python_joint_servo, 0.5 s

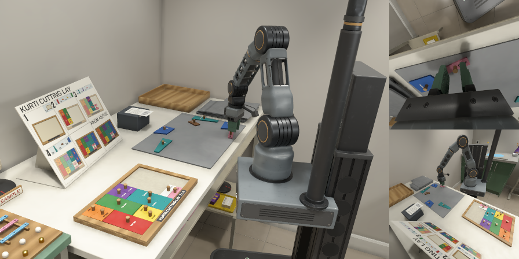R joints 68 17 125 0 38 -45, 198 -336 48, 0 0 -100, 39 92 0, 25. Torso joints 424. Base. Camera 255 1140 651, 7 -92 -39, -99 -10 5
arm.servo_j([1.182, 0.297, 2.174, -0.001, 0.671, -0.783])
arm.gripper.move(0.025)
torso.move(0.424)
base.move(0.000, 0.000, 0.000)

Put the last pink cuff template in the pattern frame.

arm.servo_j([1.182, 0.337, 2.185, -0.001, 0.620, -0.783])
arm.gripper.move(0.000)
